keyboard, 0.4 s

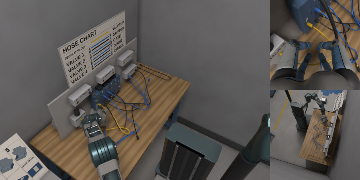R -210 1012 821, -1 72 69, 72 48 -50, 38, tips 0 -28 157, 28 0 157, 0 28 158, -29 0 158. Base. Camera 1146, 1 69 73, 100 -1 0

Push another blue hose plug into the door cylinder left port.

> d15 f35 w25 k8 q3
